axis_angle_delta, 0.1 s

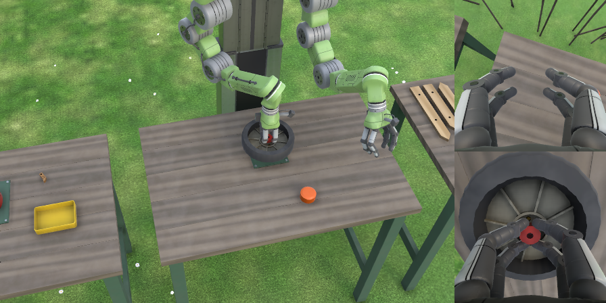R 370 -49 88, 0 0 -100, 99 -11 0, 4, tips 20 -9 145, 18 11 145, -18 9 145, -18 -9 146. L 593 287 188, 46 8 -88, 27 -96 5, 45, tips 18 30 146, 18 -30 146, -18 -30 146, -18 30 147. Base. Camera 1602 -488 1593, -62 14 -77, 23 97 0

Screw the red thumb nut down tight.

right position: -0.1 0.1 0.1; rotation: 0.00 0.00 -1.00 17.0; gripper: 0.0; thumb: -0.1 1.1 -0.5; index: 0.0 -1.7 -0.8; middle: 0.0 -1.6 -0.7; ring: 0.0 1.8 -0.9
left position: 0.0 0.0 0.0; gripper: 4.5; thumb: 0.0 0.0 0.0; index: 0.0 0.1 0.0; middle: 0.0 0.0 0.0; ring: 0.0 0.0 0.0
base: 0.0 0.0 0.0
